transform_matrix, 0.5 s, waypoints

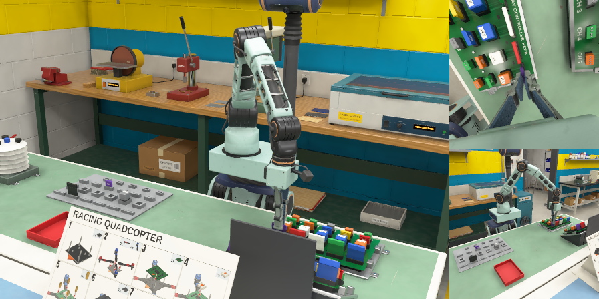R 410 328 88, 0 0 -100, 100 1 0, 6. Base. Camera 1628 828 744, -83 -47 -32, -50 87 2
matrix: -0.014 1.000 -0.001 0.410 1.000 0.014 -0.001 0.328 -0.001 -0.001 -1.000 0.088; gripper: 0.006
base: 0.000 0.000 0.000

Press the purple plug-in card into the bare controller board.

matrix: -0.014 1.000 -0.001 0.410 1.000 0.014 -0.001 0.328 -0.001 -0.001 -1.000 0.078; gripper: 0.000
